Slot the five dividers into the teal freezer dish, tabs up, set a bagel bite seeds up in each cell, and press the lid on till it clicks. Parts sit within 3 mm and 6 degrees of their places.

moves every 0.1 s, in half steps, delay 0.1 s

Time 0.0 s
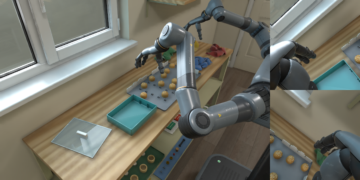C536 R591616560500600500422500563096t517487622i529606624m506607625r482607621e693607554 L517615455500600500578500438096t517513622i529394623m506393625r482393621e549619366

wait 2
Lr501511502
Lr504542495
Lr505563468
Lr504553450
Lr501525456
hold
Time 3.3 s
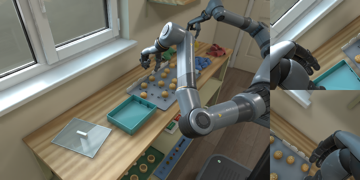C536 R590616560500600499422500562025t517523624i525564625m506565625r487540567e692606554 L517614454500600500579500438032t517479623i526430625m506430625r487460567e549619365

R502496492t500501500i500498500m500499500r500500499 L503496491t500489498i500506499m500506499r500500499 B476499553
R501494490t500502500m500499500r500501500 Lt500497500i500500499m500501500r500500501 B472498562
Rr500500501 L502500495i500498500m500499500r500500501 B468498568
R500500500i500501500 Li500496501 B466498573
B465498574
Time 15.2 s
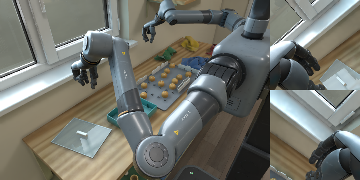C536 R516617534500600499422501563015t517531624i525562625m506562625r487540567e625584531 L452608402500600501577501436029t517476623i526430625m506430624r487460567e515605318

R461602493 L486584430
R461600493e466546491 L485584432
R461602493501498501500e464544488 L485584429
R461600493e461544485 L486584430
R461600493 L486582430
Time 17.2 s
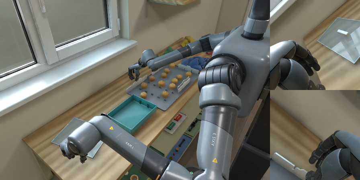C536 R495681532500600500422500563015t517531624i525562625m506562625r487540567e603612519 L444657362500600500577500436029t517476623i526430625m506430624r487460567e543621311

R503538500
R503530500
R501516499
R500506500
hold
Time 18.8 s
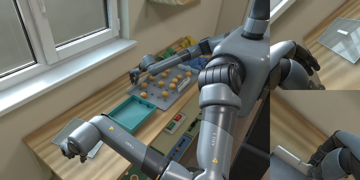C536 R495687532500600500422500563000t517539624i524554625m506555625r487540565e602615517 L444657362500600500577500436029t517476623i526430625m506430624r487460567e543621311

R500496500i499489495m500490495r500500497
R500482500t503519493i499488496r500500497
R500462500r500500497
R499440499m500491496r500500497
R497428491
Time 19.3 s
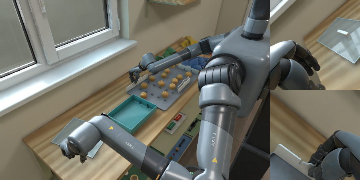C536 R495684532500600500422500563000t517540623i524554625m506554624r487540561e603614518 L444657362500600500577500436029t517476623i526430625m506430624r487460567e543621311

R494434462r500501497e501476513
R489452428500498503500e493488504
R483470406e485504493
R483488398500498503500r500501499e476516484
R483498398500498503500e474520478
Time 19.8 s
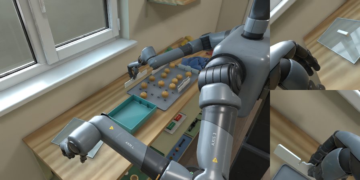C536 R493669518498600500422498562000t517540624i524554625m506554624r487541558e603610520 L444657362500600500577500436029t517476623i526430625m506430624r487460567e543621311

R483500398500498503500e470520474
R483500398498498504500e467520471
R483500398500498506500e464520468
R483500398e461520465
R483500398500498503500e460518461
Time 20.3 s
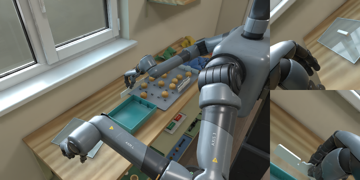C536 R488669491494600500421495561000t517540624i524554625m506554624r487542557e594616512 L444657362500600500577500436029t517476623i526430625m506430624r487460567e543621311

R484500402500498503500e461516459
R485500409501498504500e464514459
R486502422500498503500e468510464
R489502433500498503500
R491504447
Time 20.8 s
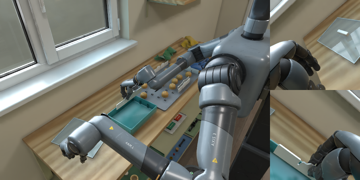C536 R484669464491600500420493560000t517540624i524554625m506554624r487542557e583620500 L444657361500600500577500436029t517476623i526430625m506430624r487460567e543621311

R495506463500500503500
R498506480
hold
hold
hold
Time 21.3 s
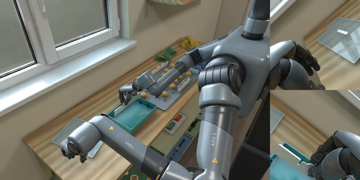C536 R483670457490599500420492560000t517540624i524554625m506554624r487542557e581621497 L444657361500600500577500436029t517476623i526430625m506430624r487460567e543621311

hold
R499510499
R496520498499502501500
R497522500
R500518500500502500500
R501514501501502499500
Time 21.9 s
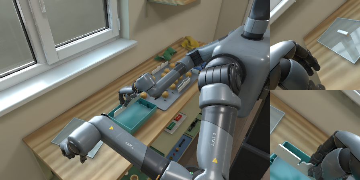C536 R482674457489599500421492560000t517540624i524554625m506554624r487542557e581623496 L444657361500600500577500436029t517476623i526430625m506430624r487460567e543621311

R503510503503500497500
R503510500506500497500
R501512499507500496500
R499514499
R499516499503500497500
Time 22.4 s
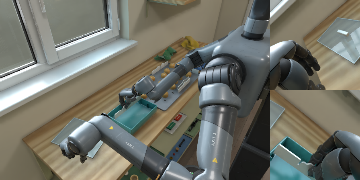C536 R483677457492600504421491560000t517540624i524554625m506554624r487542557e580623493 L444657362500600500577500436029t517476623i526430625m506430624r487460567e543621311

R499518499
R499520499e496500496
R500524500
R500524500
R500524500
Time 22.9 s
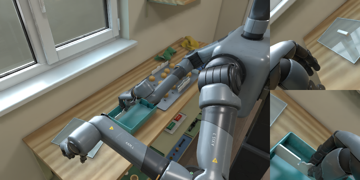C536 R482683457493600505421491560000t517540624i524554625m506554624r487542557e579624491 L444657362500600500577500436029t517476623i526430625m506430624r487460567e543621311

R501524499t504519493i499488495r500501499
R503520500
R500514500
R500508500
hold
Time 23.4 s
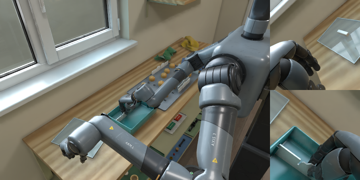C536 R482687457493600505421491560000t517540624i524554625m506554624r486543556e580625490 L444657362500600500577500436029t517476623i526430625m506430624r487460567e543621311

hold
R500506500t503515494i499491496m500494497
R500504500t501505498i500497499m500498499
Rt500499500i500501500m500501500
R500502500t500499500i500501500m500501500 L500500500
Rt500498500i500502500m500502500
R500496500t500498500i500502500m500502500
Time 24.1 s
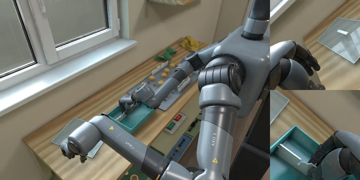C536 R482688457493600505421491560002t517538624i524556625m506556625r486543556e580626490 L444657361500600500577500436029t517476623i526430625m506430624r487460567e543621311

R500478500t500494500i501506500m500506500r500499502
R501458504t500493500i501506500m500507500r500499505
R508440520t500495500m500504500r500499505e503478533
R517432539r500499505
R529446566499502499500r500499505
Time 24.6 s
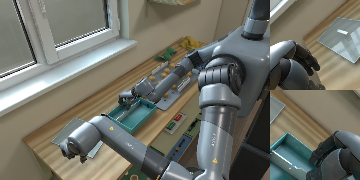C536 R484676461493600505421491560015t517531624i525563625m506562625r487542561e582622497 L444657361500600500577500436029t517476623i526430625m506430624r487460567e544621311

R539468587r500499505
R544486599500502497500e561484564
R545496600500500497500e563480561
R545500600497500497500e566480556
R545502600e568480548
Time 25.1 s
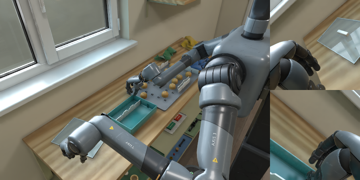C536 R494672484494600504421493561015t517531624i525563625m506562625r487541566e594619510 L444657362500600500577500436029t517476623i526430625m506430624r487460567e543621311

R545500600500502497500e567478541
R547500602500502497500e566476537
R547502602e564472533
R545500600499500499500e563470529
R545500600499502499500e559468524
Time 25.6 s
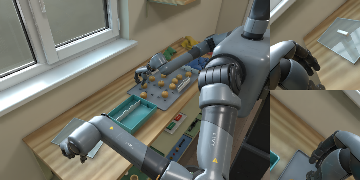C536 R508672513496600503421495562015t517531624i525563625m506562625r487541566e615611523 L444657362500600500577500436029t517476623i526430625m506430624r487460567e543621311

R545500600499502499500
R545498600
R545500600499502499500
R547500602
R545500600499500499500e532466511
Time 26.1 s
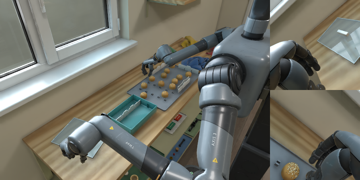C536 R518672538497600502422497563015t517531624i525563625m506562625r487541566e627605526 L444657361500600500577500436029t517476623i526430625m506430624r487460567e543621311

R545500600500500497500e528464509
R545500600500502497500
R545500600499502499500
R545500600
R544500596
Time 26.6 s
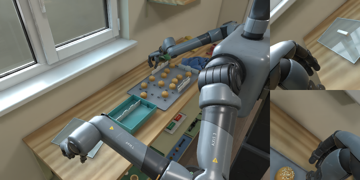C536 R530672565499600501423499563015t517531624i525563625m506562625r487541566e634597528 L444657361500600500577500436029t517476623i526430625m506430624r487460567e543621311

R541502590499502499500
R536506579
R531512564
R523522544501500499500
R512524527e484504501
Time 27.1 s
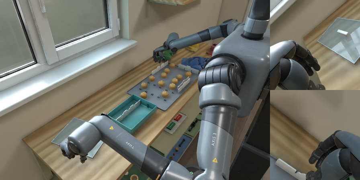C536 R540674586499600500423500564015t517531624i525563625m506562625r487541566e633594529 L444657362500600500577500436029t517476623i526430625m506430624r487460567e543621311

R505518511
hold
hold
hold
R501522499499504499500
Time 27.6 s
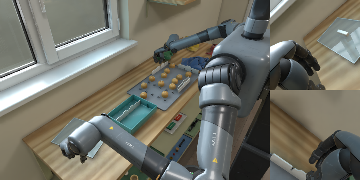C536 R541677588500600500423500564015t517531624i525563625m506562624r487541566e632595529 L444657361500600500577500436029t517476623i526430625m506430624r487460567e543621311

R501546499
R501554499500502500500
R500542500
R501524499
hold
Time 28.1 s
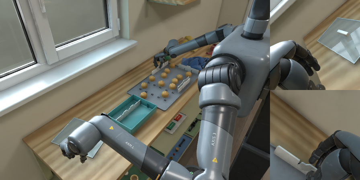C536 R541687588500600500424500565015t517531624i525563625m506562624r487541566e628601527 L444657362500600500577500436029t517476623i526430625m506430624r487460567e543621311

hold
hold
Rt500504500i500495499m500497500
Rt500506500i499493499m500495500
Rm500495500
R500500500t500505500i500495500m500495500
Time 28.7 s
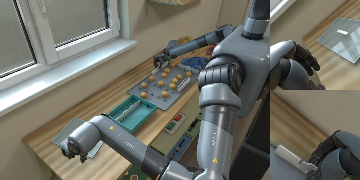C536 R542687588500600500424500565009t517534624i525559625m506560625r487541566e629601527 L444657362500600500577500436029t517476623i526430625m506430624r487460567e543621311

Rt500505500i500496500m500495500
Rt500505500i500496500m500495500
Rt501504498i500499499m500499499
Rt502512495i500496498m500496497r500500498
Rt502519492i499492496m500493495r500500497
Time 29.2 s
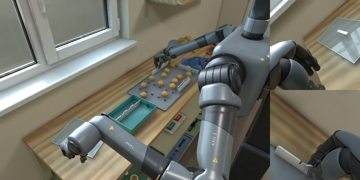C536 R541687588500600500424500565000t517538624i524554625m506554625r487541566e628601527 L444657361500600500577500436029t517476623i526430625m506430624r487460567e543621311

Ri499491496m500491495
R500496500t502517493i499490496r500500497
R500480500m500492496r500500497
R500458500
R497436497r500500497
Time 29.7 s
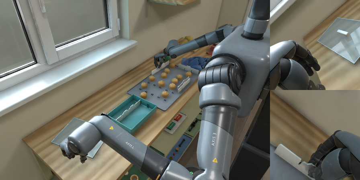C536 R542686588500600500424500565000t517540623i524555624m506554624r487541562e629600528 L444657362500600500577500436029t517476623i526430625m506430624r487460567e543621311

R495422489
R484434454
R474456423499500501500r500501498
R467478404500498503500e518492499
R466492400e507504499
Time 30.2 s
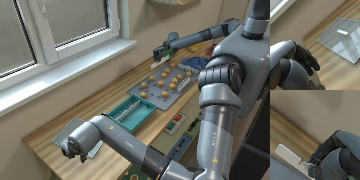C536 R538670579499600500424499565000t517540623i524555624m506554624r487541559e636593529 L444657362500600500577500436029t517476623i526430625m506430624r487460567e543621311

R464498399r500501498e503510497
R463500397499498501500e494518497
R464502399500498503500e489522497 L500500500
R464502399
R464500399499498501500
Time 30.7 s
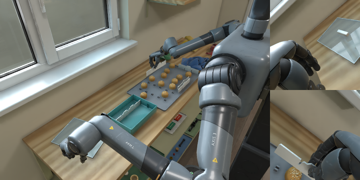C536 R528669549497600501423497564000t517540623i524555624m506554624r486542556e635597528 L444657361500600500577500436029t517476623i526430625m506430624r487460567e543621311

R464500399499498501500
R466502397500498503500
R466500397e462530492
R464498399500498503500e456528492
R463498400e452532487
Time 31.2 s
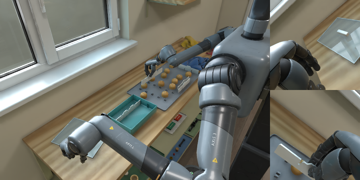C536 R520669524496600501423496563000t517540623i524555624m506554624r486542556e629604526 L444657362500600500577500436029t517476623i526430625m506430624r487460567e543621311

R464502399499498501500e448536483
R464500399e444536479
R464500399500498503500e441536473
R464498399e439534470
R467500399e436532464
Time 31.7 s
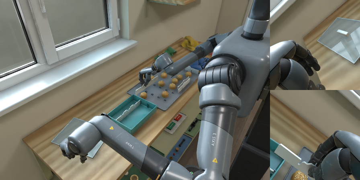C536 R509669494493600500422494562000t517540623i524555624m506554624r486542556e611615520 L444657361500600500577500436029t517476623i526430625m506430624r487460567e543621311

R466500397500498503500e435528460
R464500399e433524456
R466500400e433524453
R467500404500500503500e438520449
R468500409500498503500e443516449
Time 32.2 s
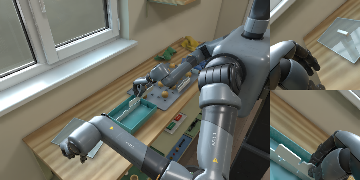C536 R500669467492600500421493561000t517540623i524555624m506554624r486542556e594622507 L444657361500600500577500436029t517476623i526430625m506430624r487460567e544621311

R474502420e452512452
R479506434e462510457
R484510451500500503500e473508465
R488514467
R495510483
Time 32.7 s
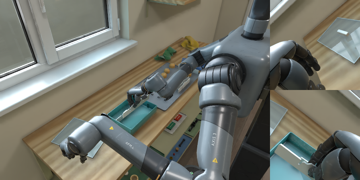C536 R494671449490600501421492561000t517540623i524555624m506554624r486542556e584625497 L444657361500600500577500436029t517476623i526430625m506430624r487460567e544621311

hold
hold
hold
hold
R501506499500498500500
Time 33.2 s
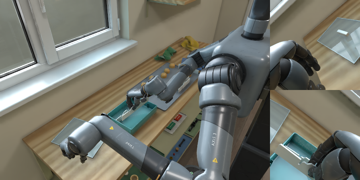C536 R494672448490599501421492561000t517540623i524555624m506554624r486542556e584625496 L444657361500600500577500436029t517476623i526430625m506430624r487460567e543621311

R501512499500496500500
R503516500
R501516501
R501512501
R503510503501500499500
